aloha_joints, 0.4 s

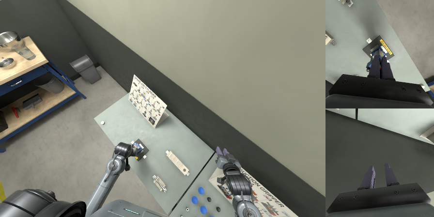R joints -38 12 11 136 -20 -51 26, 363 -300 314, 71 0 -71, 0 100 -1, 30. L joints -37 3 -5 123 5 -86 12, 217 231 169, 0 0 -100, -20 98 0, 9. Torso joints 700. Base. Head 15 64. Camera 220 16 992, 42 11 -90, 26 -97 0
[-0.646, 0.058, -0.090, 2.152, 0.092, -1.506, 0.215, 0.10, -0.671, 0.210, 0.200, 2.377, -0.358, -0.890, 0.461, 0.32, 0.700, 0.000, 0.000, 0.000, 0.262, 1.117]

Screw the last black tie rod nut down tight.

[-0.638, -0.025, 0.068, 2.147, -0.339, -1.502, -0.491, 0.07, -0.671, 0.209, 0.200, 2.377, -0.357, -0.890, 0.461, 0.32, 0.700, 0.000, 0.000, 0.000, 0.264, 1.117]
